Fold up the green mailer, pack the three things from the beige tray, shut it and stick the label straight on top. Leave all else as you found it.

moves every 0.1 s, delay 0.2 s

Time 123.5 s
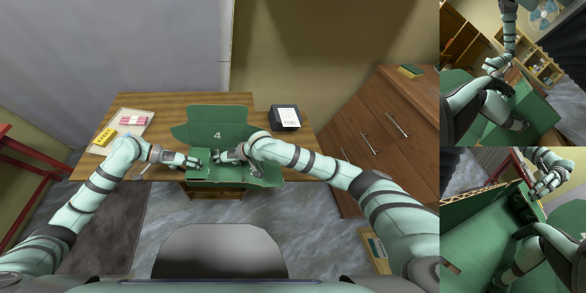C558 R505640316500599516401498511081t513493602i518583606m503590605e594598277 L472626304545589498411545504057t513494604i518426605m504424606e393612249 E500548

Lm500503499
Ri502491502
Rt501501500 Lm501503500
Lm501503500
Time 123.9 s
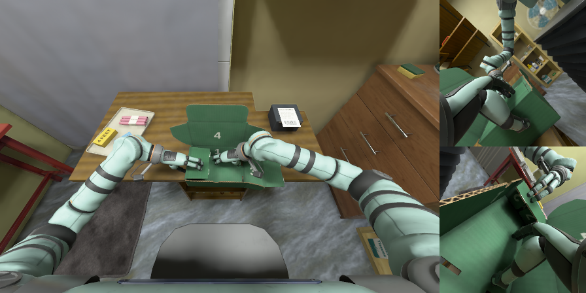C558 R505640316500599516401498511081t513493602i517583606m503590605e594598277 L472626304544590499410544504057t513495604i518426605m503424605e393611250 E500548

Li499501500
Li499501501m500503500
hold
hold
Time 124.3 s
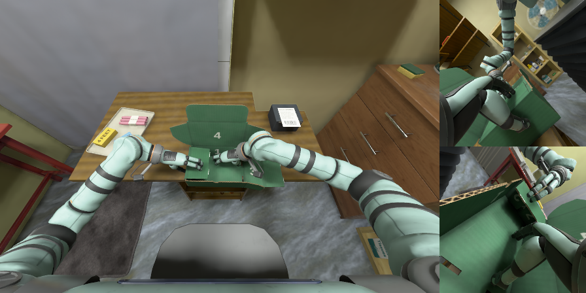C558 R505640316499599516401498511081t513493602i517583606m503590605e594598277 L472626304544590499410544504055t513495604i518427605m504426605e393611250 E500548

Rt502501500 Li500501500
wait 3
Li501500499
hold
hold
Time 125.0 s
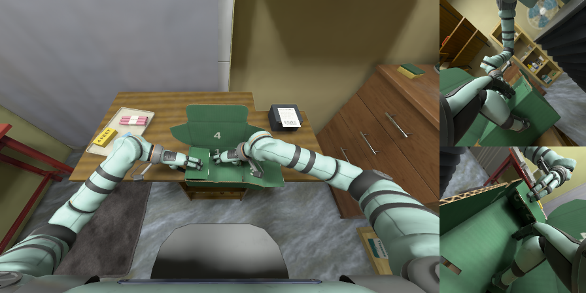C558 R505640316499599516401497511081t513493602i517583606m503590605e594598277 L472626304544590499410544504055t513495604i518428605m504427605e393611250 E500548

hold
Rt503501501
hold
Lm500501501
Rt503501500i503492501
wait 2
Lm499501500
Ri502491502
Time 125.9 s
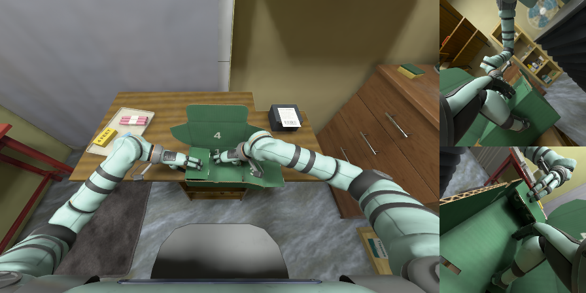C558 R505640316499599516401498511081t513492602i518583605m503590605e594598277 L472626304544590499410544504055t513495604i518428605m504427606e393611250 E500548

Ri502490502 Lm499501499
Lm500501499
Rt504501501
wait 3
Rt503501500
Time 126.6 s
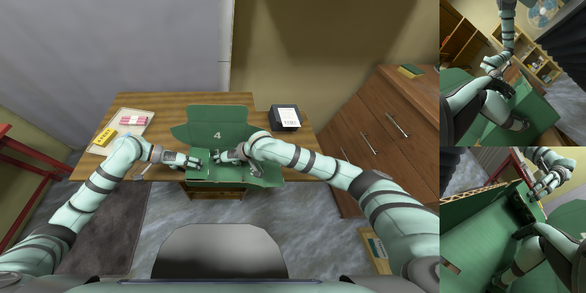C558 R505640316499599516401498511081t513492602i518583606m503590605e594598277 L472626304544590499410544504055t513495604i518428605m503427605e393611250 E500548

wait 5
Ri501491502
hold
hold
hold
Ri502491501 Lm501501501
Ri502492501
hold
hold
hold
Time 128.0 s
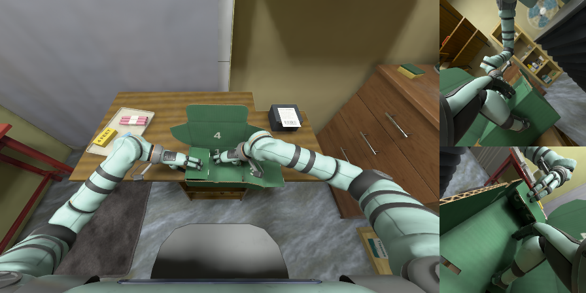C558 R505640316499599516401498511081t513493602i517583606m503590605e594598277 L472626304544590499410544504055t513495604i518428605m504427606e393611250 E500548

Ri502491502
Lm500501499
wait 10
L505504501500501507500m499501501e504500508
L508508502500501513500t500497500i500504500
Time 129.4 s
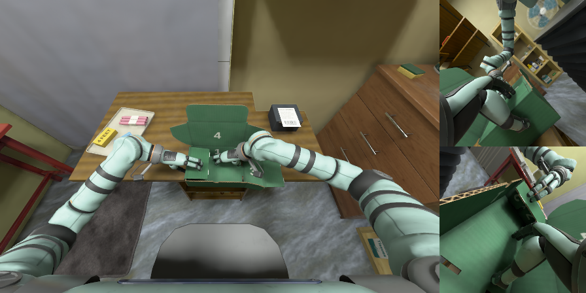C558 R505640316499599516401498511081t513493602i518583606m503590605e594598277 L472626304544590499410544504055t513495604i518428605m504427605e393611250 E500548

L506506502500500510500t500495500i500506500m500500501
L502503500500500505500t500499500i500501501
L500503500501500504500t500492500i499504500m500503499
L499505500501500505500m500503499
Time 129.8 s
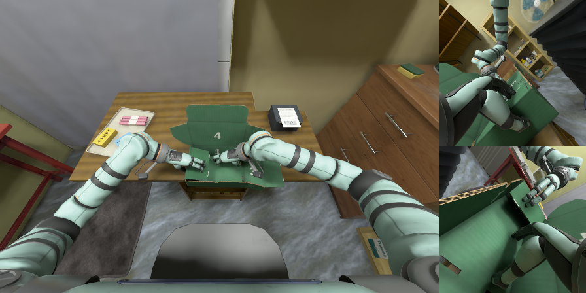C558 R505640316499599516401498511081t513493602i518583606m503590605e594598277 L474629305532595498406533504053t513494604i518430605m503427606e394611254 E500548

Ri502492501 L499505500500500506500t500492500i499505500m500503499
L499506500500500506500t500493500i500505500m500503500
L499506500500500506500i500506500m500503500
L499506500500500506500t500495500i500506500m500503500
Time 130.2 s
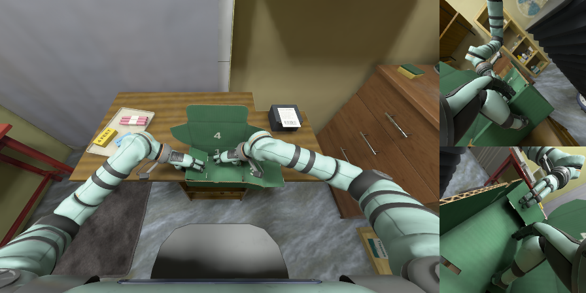C558 R505640316499599516401498511081t513492602i517583606m503590605e594598277 L473631305525597499403525505046t513490604i518432605m503430605e394610256 E500548

Ri502491502 L499505500500500506500t500495500i500505500m500503500
Ri502490502 L499505500500500505500t500494499i500505500m500503500
L498504500t500494499i500505500m500503500
L497503500t500493499i500506499m500504500
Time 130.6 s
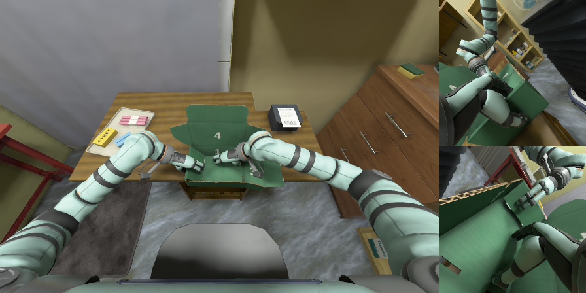C558 R505640316500599516401498511081t513493602i518583605m503590605e594598277 L472634305516599499401516505038t513485605i518437605m503433605e393608258 E500548

L497503500t500493499i500506499m500504500
L497503500500500498500t500493499i499507499m500504500
L497502500t500492499i499507499m500504499
L497501500500500497500t500492498i499508498m500504499
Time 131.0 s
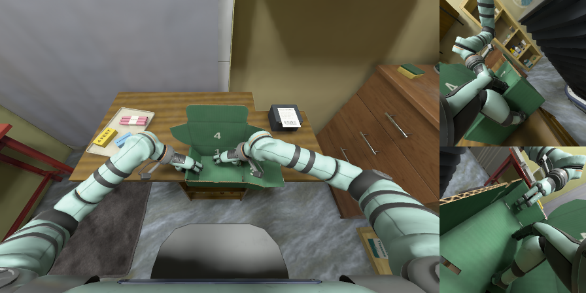C558 R505640316499599516401498511081t513493602i518583606m503590605e594598277 L471635305514599499401514505028t513480604i518441605m503438605e393608258 E500548

L496501500500500493500t500492498i500509498m500504499
L495501500500500489500t500491498i500511497m500504499
L494501500500500489500i500513497m500505499
L494501500500500492500t501492498
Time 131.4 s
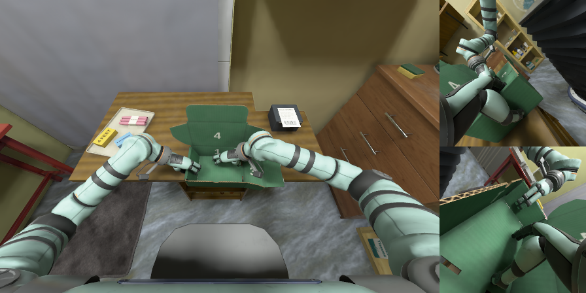C558 R505640316499599516401498511081t513493602i518583606m503590605e594598277 L470636305521598499402521504021t513475603i518442605m503441605e392609254 E500548

L497501500500500502500t501492498i499515496m500506498
L499501500500500511500i499517495m500508497
L498501500500500509500t501492498i499518494
Lt501491497
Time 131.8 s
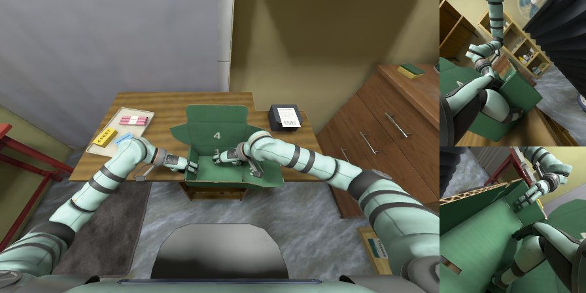C558 R505640316500599516401498511081t513493602i518584606m503590605e594598277 L469636305529596499404529505019t513472602i518440606m503440605e392610252 E500548

L497502500500500501500t501489497i499519494m501508498
Lt501488496
Lt501487496i500519494m501509498
Lt501487495i500520493m500509497
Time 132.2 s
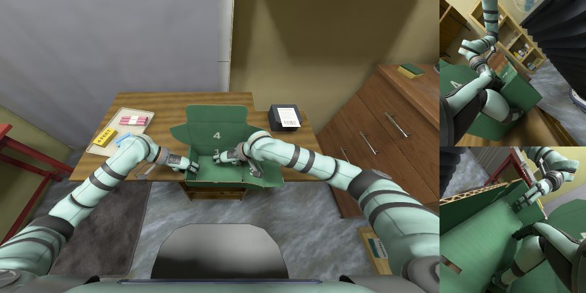C558 R505640316500599516401498511081t513493602i518584606m503590605e593598278 L469636305521598499402522504019t513472603i517441605m504441605e391609254 E500548

Lt501486495i499521493m500510497
L496502500500500500500t502485494
L495502500500500496500t502484494i499522492m500510496
L494503500500500493500t502484494i500523492m500511496
L493503500500500492500t502483493i500524491
L493502500500500494500
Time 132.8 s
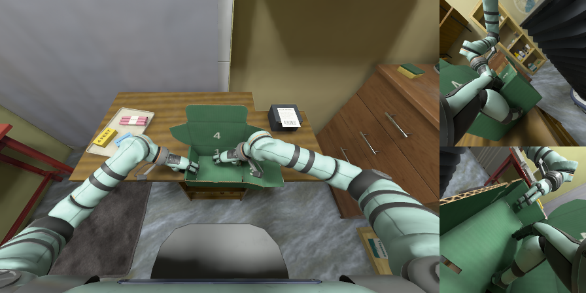C558 R505640316500599516401498511081t513493602i518584606m503590605e593598278 L468636305524597499403524504018t513472603i517441605m503441605e391609253 E500548

L495501500500500501500t502483493i499526490m501513495
L496501500500500507500e499498505
Ri501490502 L497501500500500510500t502482493i498528489m501514495
L497501500500500509500
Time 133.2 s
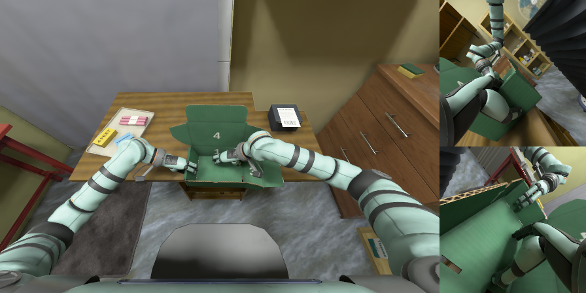C558 R505640316500599516401498511081t513493602i518584606m503590605e593598278 L468636305531595499405531504018t513470602i518440606m503440605e391610251 E500548

L496502499500500506500
Lt502476489i493522492m500511497
hold
hold
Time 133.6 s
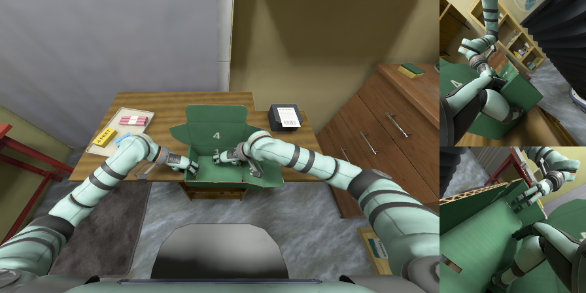C558 R504640316500599516401498511081t513494602i518584606m503590605e593597277 L468636305520598499402520503018t514472603i525442605m504441605e391608254 E500548

Lt503478489i496524491m500512496
hold
hold
L494502500500500496500
L493502501500500492500
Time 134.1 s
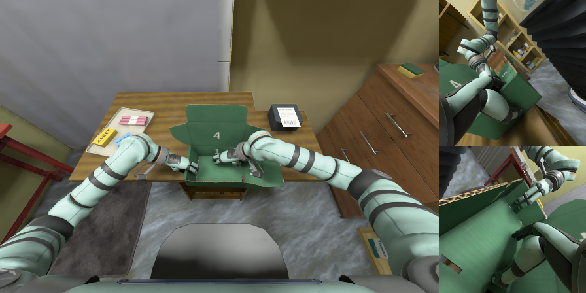C558 R505640316500599516401498511081t513493602i517584606m503590605e593598278 L468636305520598499402520504018t513470602i519440606m503440605e391608254 E500548

Ri502490502 L492502501500500491500
L492502500500500492500t503480491i498526491m500514495
L494501500500500499500
L496500501500500507500
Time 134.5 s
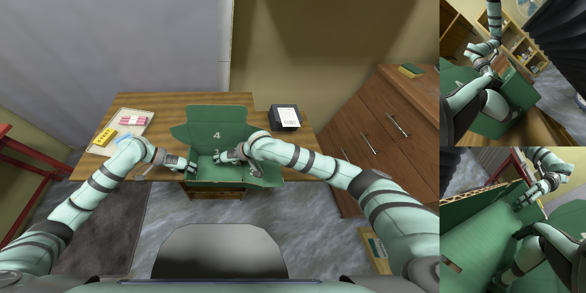C558 R505640316500599516401498511081t513493602i517584606m503590605e593598278 L468636305528596499404528504017t513469602i519439606m503439605e391610251 E500548

L496500501500500510500t503483492i499528490m501516494
L496501501501499510500
L496501501501499507500t504480490i500526491m502514496
hold
